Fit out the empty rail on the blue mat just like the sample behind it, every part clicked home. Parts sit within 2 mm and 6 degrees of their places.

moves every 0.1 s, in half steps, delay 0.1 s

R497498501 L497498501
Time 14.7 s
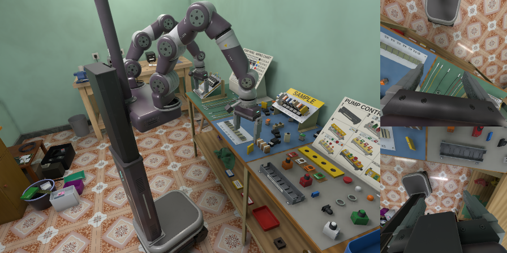C530 R545627442499600500559500420094e507513459 L506633595501600500441500581094e463524578

B500500498
B501500494
B503499489
B504498483
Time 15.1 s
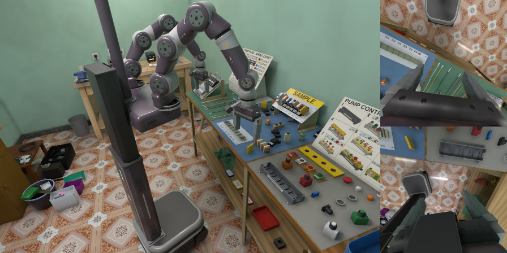C530 R545627441499600500558500419094e507513458 L507633595501600500442500581094e464524577

B505498477
B507498471
B508497466
B509496461
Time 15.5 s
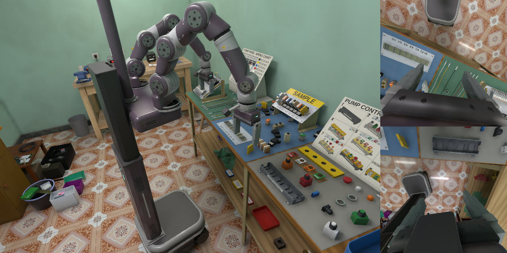C530 R542627432499600500552500415094e506513453 L516633589501600500448500586094e471525575

B510496455
B511496450
B512495445
B513494441
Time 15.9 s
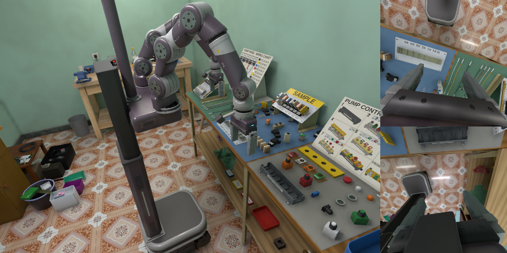C530 R535627418499600500540500408094e502513444 L531633576501600500461500592094e483524569

B514494437
B515494433
B515494429
B516493426
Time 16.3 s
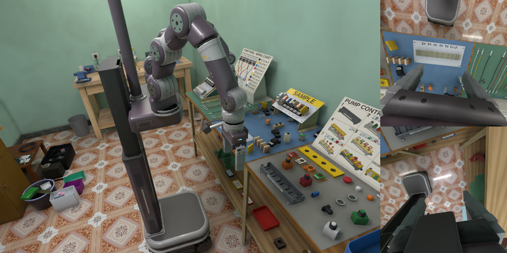C530 R522627399499600500521500402094e496513432 L549633555501600500479500598094e500524558

B517493423
B518492420
B518492419
B518492417
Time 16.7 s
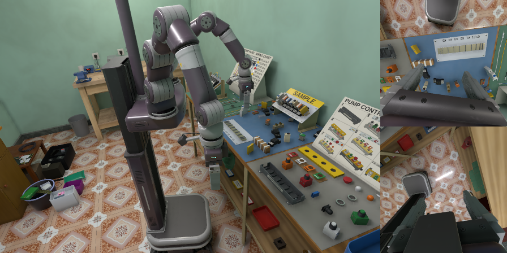C530 R500627379499600501495500400094e481513416 L566633522501600500505500600094e522524535

B519492415
B519492414
B519492413
B519492413
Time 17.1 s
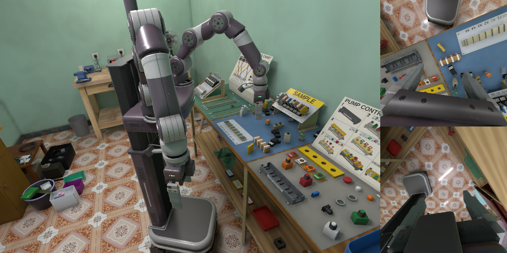C530 R476627366499600501473501404094e468513408 L574633491500600500528500596094e532524517

B519492413
B519491414
B519491415
B518492417
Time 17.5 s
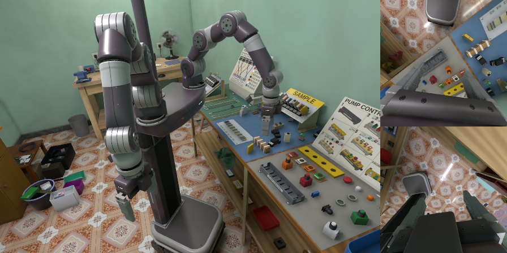C530 R447627359500600501449500414094e450513401 L573633455500600500551500586094e539524491

B518493418
B518493420
B517492422
B516492425
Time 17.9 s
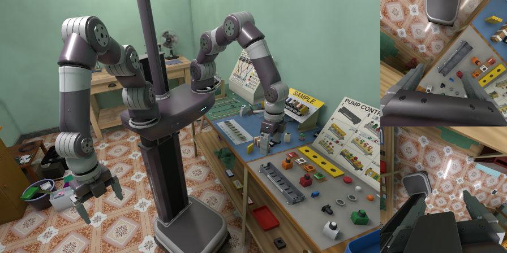C530 R419627359500600501430500429094e431513399 L564633421500600500571500571094e540524464

B516493428
B515494432
B514494436
B513495440
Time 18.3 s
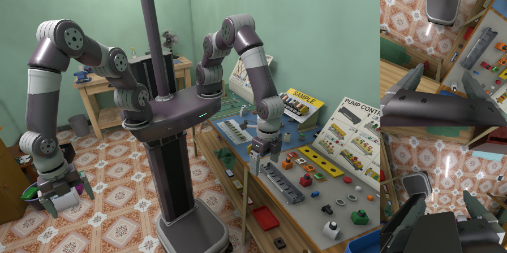C530 R394627364500600501416501445094e415513401 L550633395500600500584500554094e535524441

B512495444
B511496449
B511496454
B510496459
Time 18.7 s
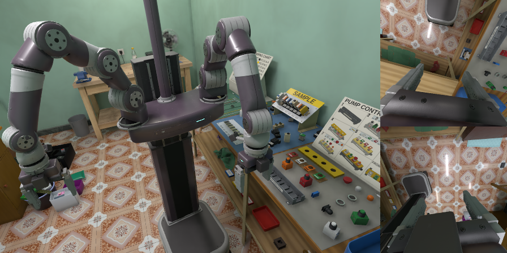C530 R377627372500600501408501460094e403513406 L535633377500600499592500540094e528524425

B508497465
B506498470
B505498475
B504498481
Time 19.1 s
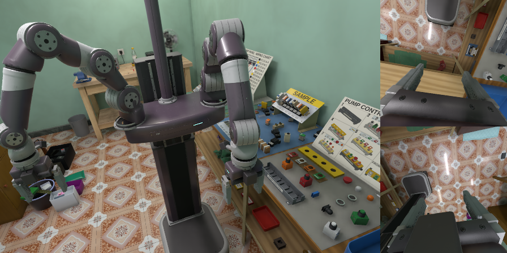C530 R367627378500600501405501469094e396513409 L525633367500600499595500530094e522524415

B503499487
B502499493
B501503498
B500516500
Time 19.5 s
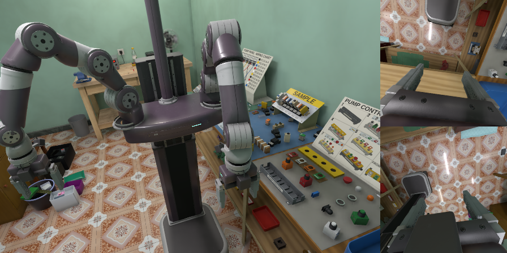C530 R364627381500600501404501472094e393513411 L521633364500600499596500527094e520524411

B500531500
B500542500
B500544501
B500537501
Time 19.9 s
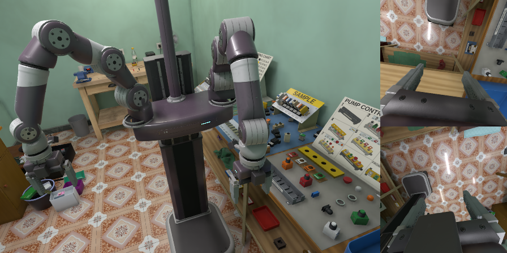C530 R377627385500600501404500472094e404512414 L535633368500600499596500527094e531524414

B500522500
hold
hold
hold
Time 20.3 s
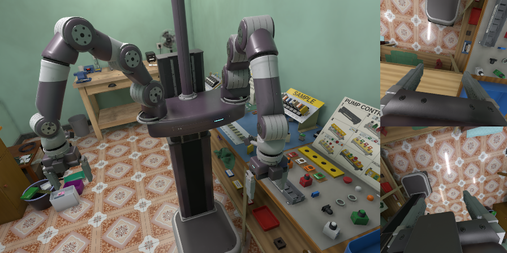C530 R385627386500600501404501472094e413513416 L542633370500600499596500527094e540524416

hold
hold
hold
hold
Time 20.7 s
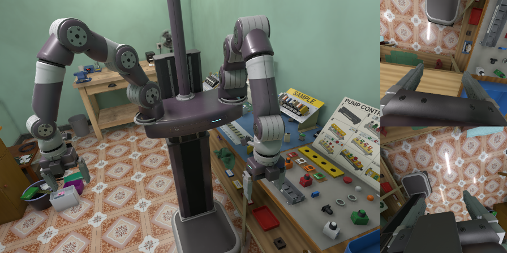C530 R385627387500600501404500472094e414513417 L543633370500600499596500527094e540524416

hold
hold
L502498505500500500460
R503492504 L516498517500496500460
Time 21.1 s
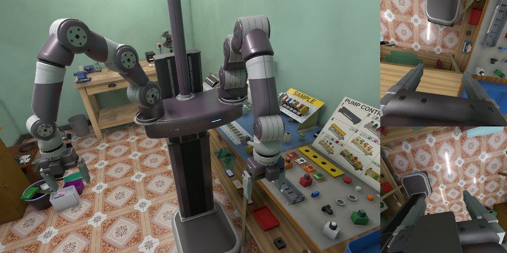C530 R384627386500600501404501472094e414513417 L542633370500600499596500527091e540524416

R504486505 L532498534500490500467
R503484504 L548496554500484500500
R501486503 L562494572501478498500
R501486503 L572494587501474498500
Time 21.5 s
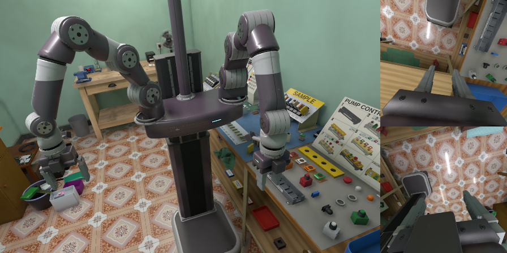C530 R385625386500600501404500472094e414512417 L550633378500600499593500536043e544522420

R501486503 L580494593500472496500
R504488502 L584494595500472496500
R504488502 L583494597502470496500
R501486503 L584494598502470496500
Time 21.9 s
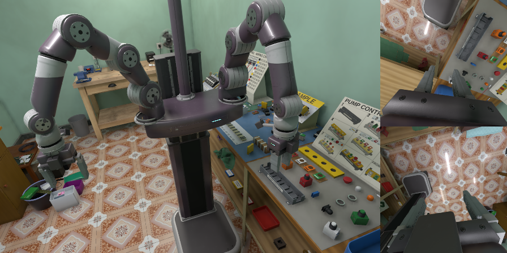C530 R385623386500600501404501472094e415511418 L567632397502600499584499554043e553516430

R501486503 L584494598502472496500
R501486503 L584496598502472496500
R501486503 L584496598502470496500
R501486503 L584494598502470496500
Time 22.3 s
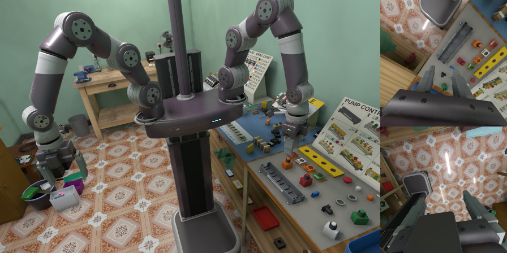C530 R385620387500600501404500472094e416509419 L585631418503600500570498571043e563512441

R501488503 L583494597502470496500
R501488503 L584494595500470496500
R501486503 L585494596501470494500
R500486500 L585496596503470495500
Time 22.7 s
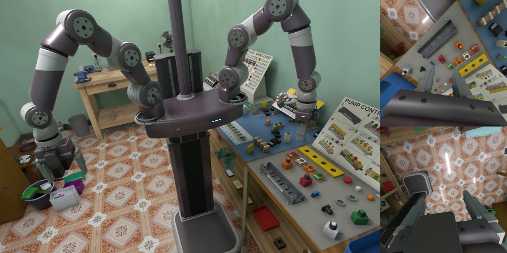C530 R385617387500600501404500472094e417508420 L602630438505600499553498585043e573511453

R500488500 L585496596502472496500
R502488501 L585494596502472496500
R501488503 L585494596501470494500
R499488502 L585496596501470494500
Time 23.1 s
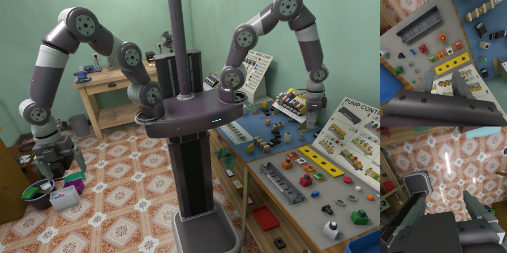C530 R385615387500600501404500472094e419507422 L621629458507600501534497594043e581513464

R499488502 L584496598500470496500
R500486500 L586494599500470496500
R500486500 L585496596502470496500
R500488500 L585496596502472496500
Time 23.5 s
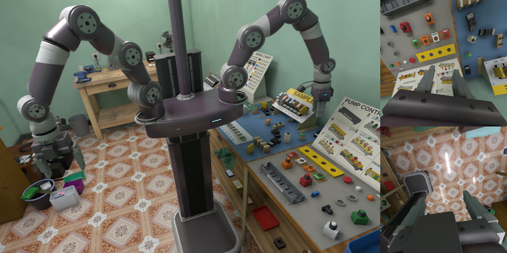C530 R385612387500600501404500472094e420506423 L641629481509600501509498600043e592518478

R500488500 L585496596500472496500
R499488502 L585496596498470495500
R499488502 L584496595500470496500
R499488502 L582496594500472496500
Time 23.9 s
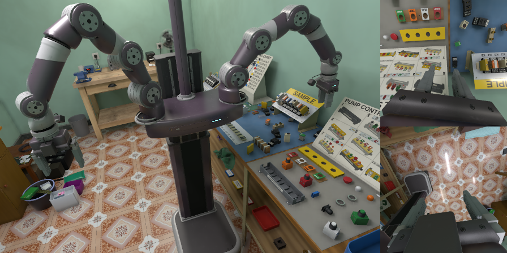C530 R385610387500600501404500472094e421505424 L657628499510599502491499600043e598525487

R498488499 L578496588500472496500
R498490499 L565496574500476496500
R498490499 L551496558500482496500
R498488499 L533496535500488496500
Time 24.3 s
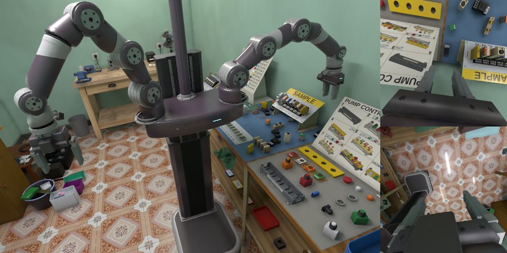C530 R385607387500600501404500472094e421504425 L672627516511599503473501596043e606538496

R496488498 L519498519
L507498508
hold
hold
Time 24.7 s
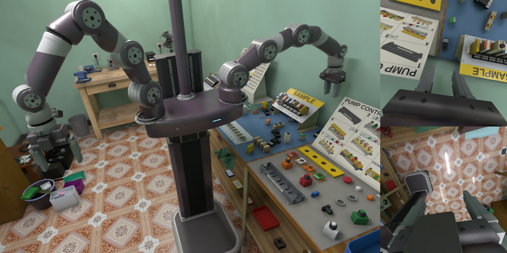C530 R385605387500600501404500472094e422504425 L676627520513599503469501595043e608544499

hold
R500500500
hold
hold
L498496499
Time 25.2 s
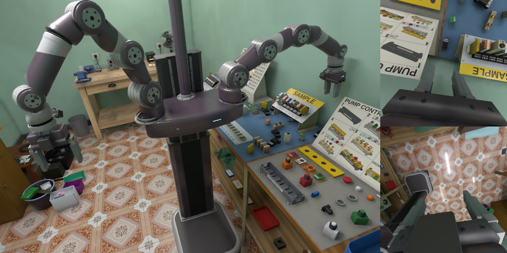C530 R385605387500600501404500472094e422503426 L676627520513599503469501595043e608543499

hold
hold
hold
R498502499 L498500499
R498510499e500510500 L498508499e500506500
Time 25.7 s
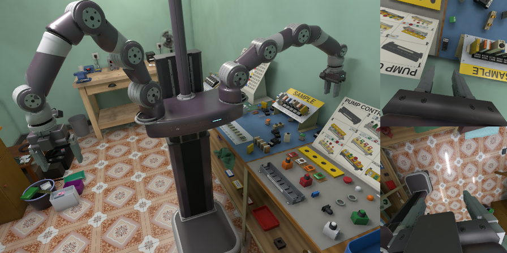C530 R385605387500600501404500472094e422503426 L676627520513599503469501595043e608543499

R498520499e500520500 L498518499e500518500
R498528499e500530500 L498528499e498530499
R498538499e498536499 L498534499e500536500
R498548499e497542496 L498544499e502542501
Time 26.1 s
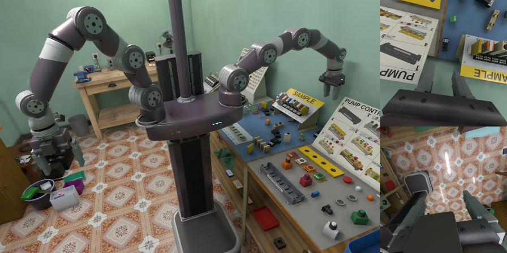C530 R385610387500600501404500472094e422507425 L676632520513599503469501595043e608547499

R498546499e496542498 L498544499e502542501
R498540499e500538500 L498540499e500540500
R498538499e500538500 L498536499e498538499
R498540499e500540500 L498538499e500540500
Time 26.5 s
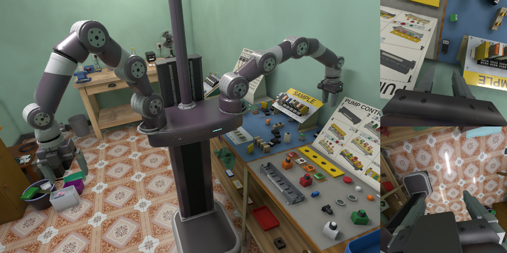C530 R385620387500600501404500472094e422516425 L676642520513599503469501595043e608556499

R498540499e500540500 L498538499e500540500
R498540499e500540500 L498538499e500540500
R498538499e500538500 L500536500e500538500
R498536499e500536500 L498534499e500536500
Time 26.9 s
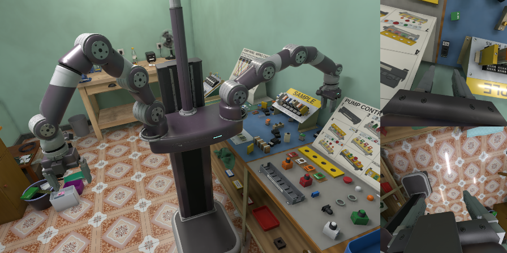C530 R385629387500600501404500472094e422525425 L676650520513599503469501595043e608564499

R498536499e500536500 L498534499e500536500
R498538499e500538500 L498536499e500536500
R498536499e500538500 L498536499e500536500
R498536499e500536500 L498534499e498538499
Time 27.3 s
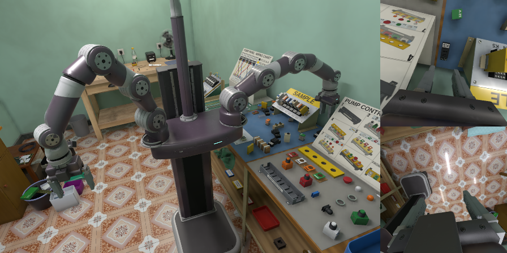C530 R385637387500600501404500472094e422533425 L675658520513599503469501595043e608572499

R498536499e500538500 L500532500e498538499
R497540501e500540500 L498536499e500538500
R498538499e501538503 L498536499e500536500
R498536499e500538500 L498536499e500538500
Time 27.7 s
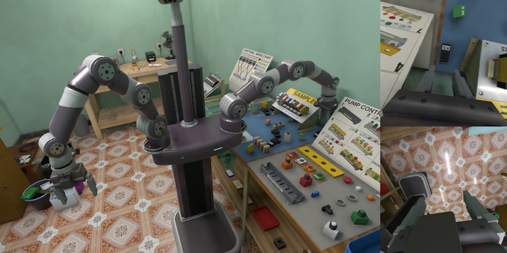C530 R385645387500600501404500472094e422541425 L675666520513599503469501595043e608581499

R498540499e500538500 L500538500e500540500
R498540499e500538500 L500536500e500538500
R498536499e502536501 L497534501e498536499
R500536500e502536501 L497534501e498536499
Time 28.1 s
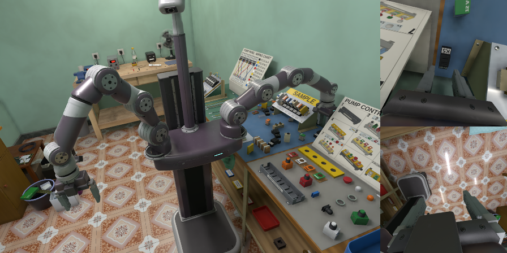C530 R385654387500600501404500472094e422551425 L676676520513599503469501595043e608591499

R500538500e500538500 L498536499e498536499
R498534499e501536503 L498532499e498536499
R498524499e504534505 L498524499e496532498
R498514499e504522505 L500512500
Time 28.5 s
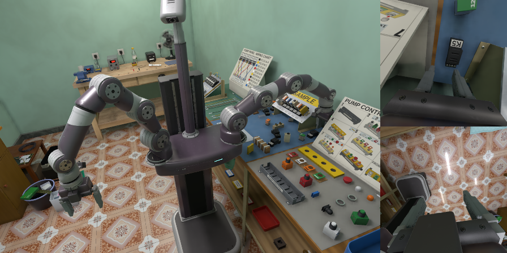C530 R385660387500600501404500472094e422557425 L675682520513599503469501595043e608597499

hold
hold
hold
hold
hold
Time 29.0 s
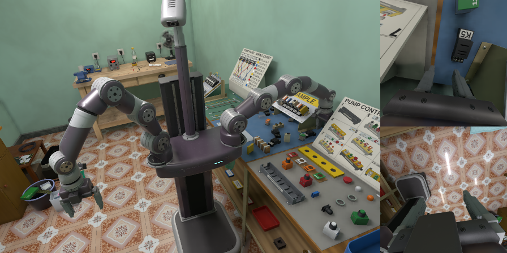C530 R385661387500600501404500472094e422560425 L676683520513599503469501595043e608599499

L491482500
L482464500503498499500
L457458500503498504500
L432464501503500513500
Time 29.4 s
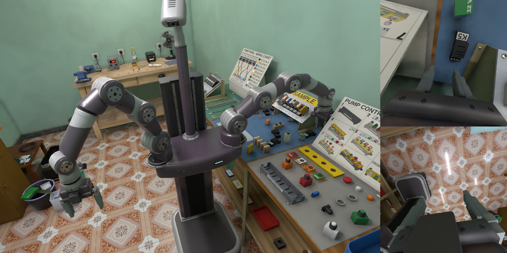C530 R385661387500600501404500472094e422560425 L673679520513599504468500595043e606596498

L424484503502500517500
L429504502502500519500
L450518501500500513500
L472522501500500509500
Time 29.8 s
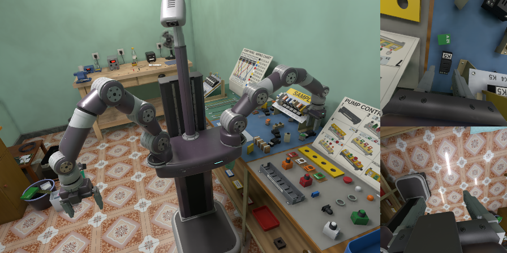C530 R385662387500600501404500472094e422560425 L658677520503600506469495595043e600587498

L487518500
L496510500
hold
hold
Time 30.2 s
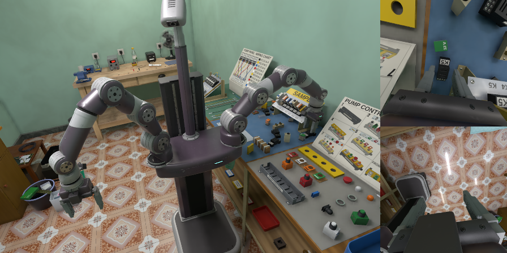C530 R385661387500600501404500472094e422560425 L656680521500600505469495595043e601587498

hold
L504508502503500495500
L507520504503500490500
L509530505503500490500
L507534504503500490500
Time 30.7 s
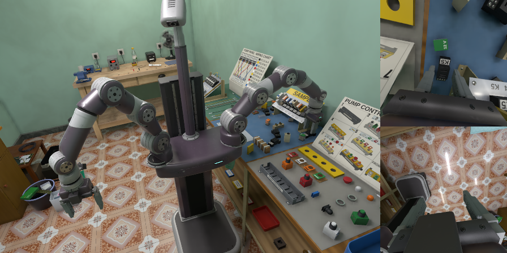C530 R385662387500600501404500472094e422560425 L657683521504600507468495595043e601589498

L504530502
L499520502
L497512501
L498508499
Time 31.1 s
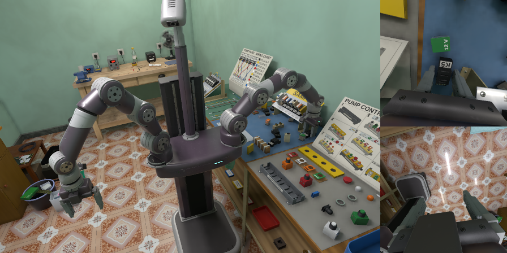C530 R385662387500600501404500472094e422560425 L658689522507599508468495595043e602591499

hold
hold
L500498500500500500460
L500500500500500500460
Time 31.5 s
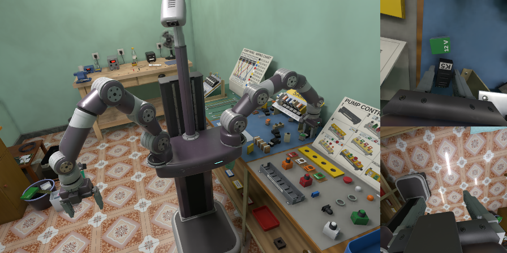C530 R385662387500600501404500472094e422560425 L658690522507599508468495595043e602591499

L498500499500500500469
hold
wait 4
L498484499
L496464498
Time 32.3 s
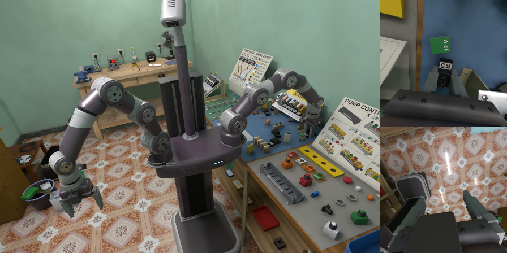C530 R385662387500600501404500472094e422560425 L658690522507599508468495595028e602591499

L485440499
L464428499
L436426503
L411432506
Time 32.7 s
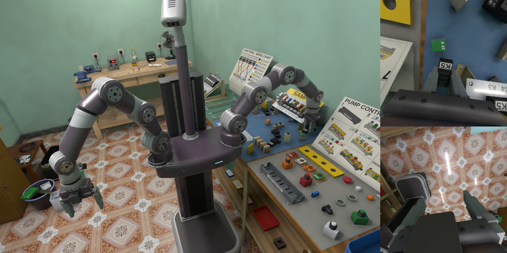C530 R385661387500600501404500472094e422560425 L655679522508599508468495595028e597583498

L396440514
L389450519497500501500
L388462530
L389474540
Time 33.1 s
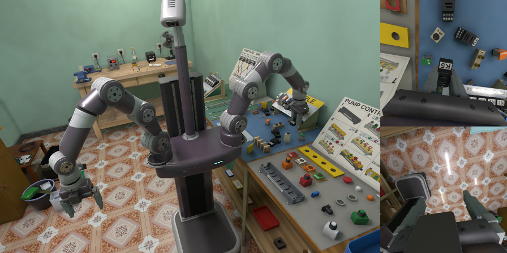C530 R385662387500600501404500472094e422560425 L634667525509599508468496595028e580568497

L394492553
L399512560
L408536556499500502500
L418554545
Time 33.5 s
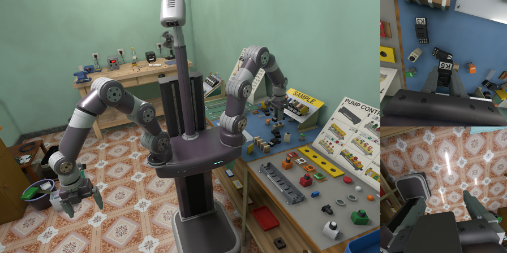C530 R385662387500600501404500472094e422560425 L612665535509599507469496595028e567562499

L438564529
R500500500 L460564516
L479550505
L490536502
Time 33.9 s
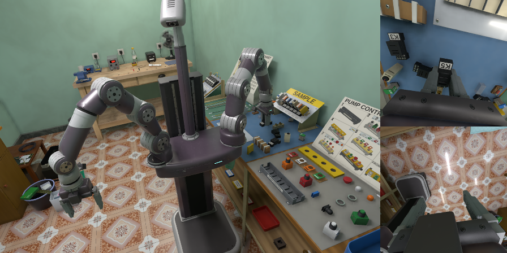C530 R385662387500600501404500472094e422560425 L598678542509599506469497595028e565566507

L498522499
L500514500
hold
L501502498
